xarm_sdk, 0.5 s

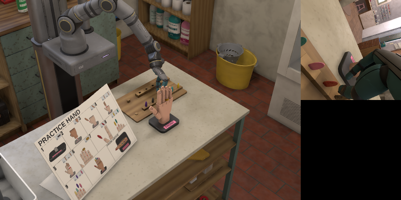R 533 173 72, 10 -38 -92, 99 -7 14, 6, tips 13 26 104, 13 53 105, 5 37 62. Base. Camera 1618 -879 1251, -57 52 -63, 67 74 0
arm.set_servo_cartesian([532.6, 172.8, 71.6, 171.5, 21.8, 82.7])
arm.set_gripper_position(65)
arm.move_thumb(12.9, 26.1, 103.9)
arm.move_index(13.2, 53.1, 104.9)
arm.move_middle(5.3, 36.6, 62.2)
base.move(0.0, 0.0, 0.0)

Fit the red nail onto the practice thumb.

arm.set_servo_cartesian([532.9, 173.9, 49.1, 171.5, 21.8, 82.7])
arm.set_gripper_position(71)
arm.move_thumb(13.0, 25.7, 104.0)
arm.move_index(13.1, 53.6, 105.0)
arm.move_middle(5.9, 36.5, 62.0)
